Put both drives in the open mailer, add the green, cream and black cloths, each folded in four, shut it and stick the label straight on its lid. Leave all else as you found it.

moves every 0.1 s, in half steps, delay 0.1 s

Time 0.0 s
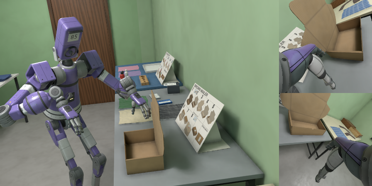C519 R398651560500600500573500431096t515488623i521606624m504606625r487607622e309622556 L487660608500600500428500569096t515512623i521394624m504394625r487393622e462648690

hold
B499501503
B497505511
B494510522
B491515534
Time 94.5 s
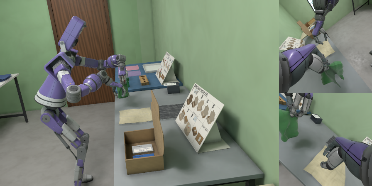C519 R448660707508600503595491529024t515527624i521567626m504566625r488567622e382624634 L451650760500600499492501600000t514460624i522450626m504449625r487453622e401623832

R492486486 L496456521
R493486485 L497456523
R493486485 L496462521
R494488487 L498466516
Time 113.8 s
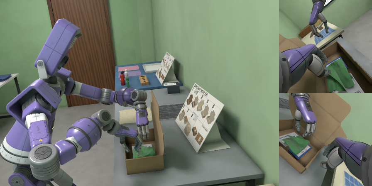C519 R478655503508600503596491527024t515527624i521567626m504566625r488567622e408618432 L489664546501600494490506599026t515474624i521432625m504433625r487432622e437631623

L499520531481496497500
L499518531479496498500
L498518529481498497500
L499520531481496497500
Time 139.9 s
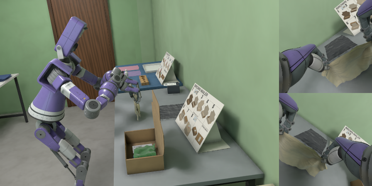C519 R483658663517598502598483510000t517540625i523552626m508548626r487547621e418639595 L481658706517599502402517490000t516459625i523448626m508451626r487453622e404648755

L500500500
hold
hold
hold
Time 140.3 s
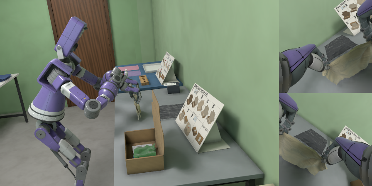C519 R483658663517598502598483510000t517540625i523552626m508548626r487547621e418639595 L481658706517599502402517490000t516459625i523449626m508452626r487453622e404648755

hold
hold
hold
hold
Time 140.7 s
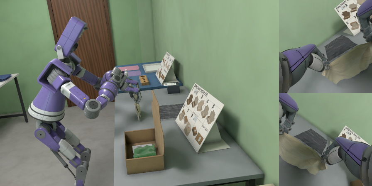C519 R483658663517598502598483510000t517540625i523552626m508548626r487547621e418639595 L481658706517599502402517490000t516459625i523448626m508452626r487453622e404648755

hold
hold
hold
R497504499 L497504499
R493508499 L493508499
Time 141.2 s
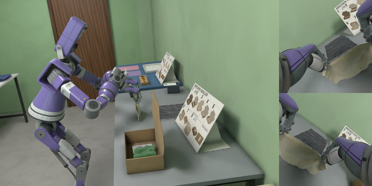C519 R483658663517598502598483510000t517540625i523552626m508548626r487547621e418639595 L481658706517599502402517490000t516459625i523448626m508452626r487453622e404648755

R487514499 L487514499
R482518499 L482518499
R479524498 L479524498
R477526497 L477526497
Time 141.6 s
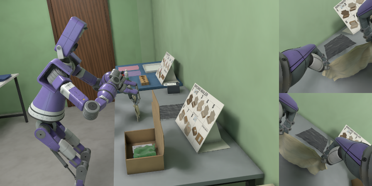C519 R480661663517598502598483510000t517540625i523552626m508548626r487547621e416640594 L478661706517599502402517490000t516459625i523448626m508452626r487453622e402649756

R475528498499500498500 L475528498501502497500
R475528498e483508486 L475526498
R475526498501500497500 L475526498501500497500
R474526496501500497500 L474526496
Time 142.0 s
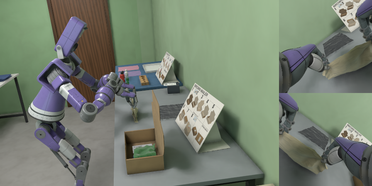C519 R475667662518598502598482510000t517540625i523552626m508548626r487547621e412643592 L473667705518598502402518491000t516459625i523448626m508452626r487453622e397652757

R472526497 L475526498499500498500
R473526499499500498500 L473526499498500496500
R475526498501500497500 L473528499
R475528498500500496500 L472528497501500497500
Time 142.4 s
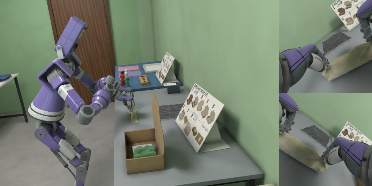C519 R469673662520598502597480510000t517540625i523552626m508548626r487547621e406646589 L467673705520598502403520490000t516459625i523448626m508452626r487453622e390656759

R474528496 L474526496501500497500
R475526498499500498500 L475526498501500497500
R475526498501500497500 L473526499501500497500e474506512
R472526497501500497500 L473526499501500497500e476504511
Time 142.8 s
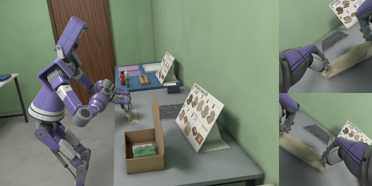C519 R465677661522598502597478510000t517540625i523552626m508548626r487547621e403648588 L462677704522598502403522490000t516459625i523448626m508452626r487453622e386657760

R472526497 L472526497501500497500
R472526497499500498500 L474526496
R473526499500500496500 L475526498499500498500
R472526497 L473526499499500498500
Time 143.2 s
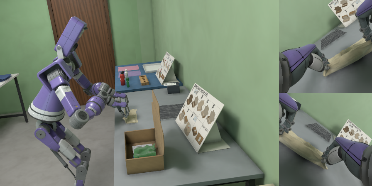C519 R459684661524597503596476510000t517540625i523552626m508548626r487547621e396650586 L456684704524597503403524490000t516459625i523448626m508452626r487453622e379659762

R474524496e482504490 L472524497500500496500
R474524496499500498500e483502492 L472524497
R475522498 L475524498
R478520499 L479520498
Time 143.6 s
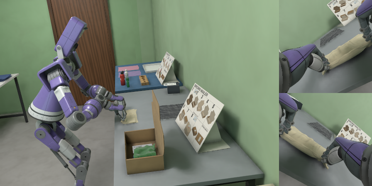C519 R454688660526597502596474510000t517540625i523552626m508548626r487547621e393651585 L451688703526597503404526490000t516459625i523448626m508452626r487453622e374660763

R484516498 L484516498
R488510499 L489510500
R494506501 L494506501
R498502501
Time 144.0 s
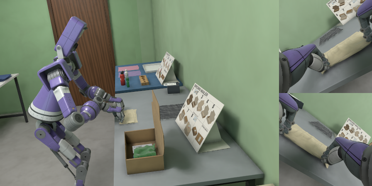C519 R451690660526597503596474510000t517540625i523552626m508548626r487547621e390652584 L448691703526597503404526490000t516459625i523448626m508452626r487453622e371661763

hold
hold
Rt501530485i497484492m497491494r500502500 L500498500t502472486i497516493m497509495r500499500
R498498501t500514494i498499499m497502498r500508501 Lt500488494i498504497m497499498r500493500
R497498499t499494499i499510500m499515500r499520502 L497498499t500508499i499492499m498487500r500483500
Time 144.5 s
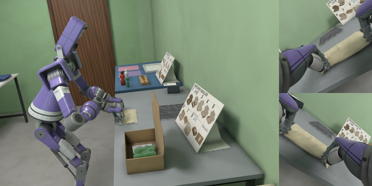C519 R451690660526597503596474510000t515541625i521553626m503547625r487549622e390652584 L448690703526597502404526490000t515459624i520447626m505452625r487451622e371661763

R497498499t500485500i500514500m499520501r500515500 L498498501t500515500i501486500m499484500r500482500
R497498499t499481501i500516500m501518501 L496498500t499518501i500484500m499486500r500486500
R498496501t499487500i500509499r501505499 L498496501t499512501i500489500m499489500
R497496499t500496500i500502499m501503500 L497496499t500504500i500497500m500494500
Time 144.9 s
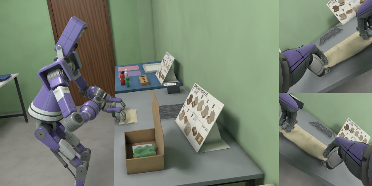C519 R450690660526597502596474510027t515526624i521569626m504568625r487565622e390652584 L447690703526597503404526490026t515474625i521432625m504435625r487433622e370661763

Lt500499500
hold
L498500501t500499500
Lm500501500
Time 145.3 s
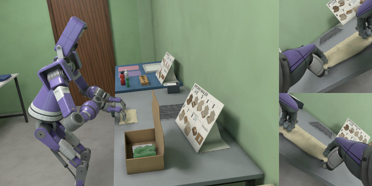C519 R450690660526597502596474510027t515526624i521567625m504568625r488567622e390652584 L447690703526597503404526490027t515474625i521432626m504432625r487432622e370661763

hold
R500498500 L500498500
R500486500 L500486500
R500472500 L501472502
R499464498500496500500 L501464502500504500500e518490510
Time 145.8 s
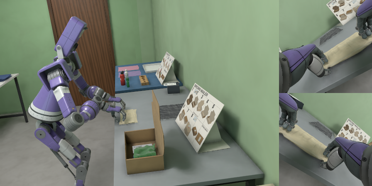C519 R450689660526597502596474510027t515526624i521567625m504568625r488567622e390652584 L447689703526597503404526490026t515474624i521433626m504433625r487432622e370661763

R499464498499492503500 L501464502501510502500
R503468497499484503500 L503470503502518504500
R503476497498474505500 L509478505502526505500
R501484497496470506500e517456464 L515484504501532506500
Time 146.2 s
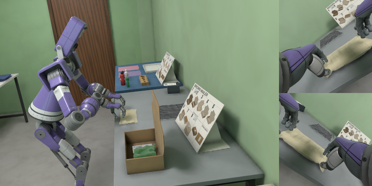C519 R450682660525597504596475516027t515526624i521567625m504568625r488567622e392649581 L447682704525597502403525497026t515474624i521433626m504433625r487432622e374658766

R501486497496468506500 L520486504501534508500
R504488498498468505500 L524488505501534508500
R503488497499468507500 L526488504502534505500
R504490498497468508500 L528490505501532506500
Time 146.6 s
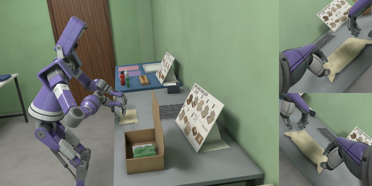C519 R450678659519598506590480539027t515526624i521567625m504568625r488567622e396638573 L451679704519598497404519522026t515474624i521433626m504433625r487432622e380649775

R504492498496468506500 L528492505501532506500
R504494498498468505500 L528494505501532506500
R504494498498468505500 L528494505501534506500
R504496498496468506500 L528494503501534506500
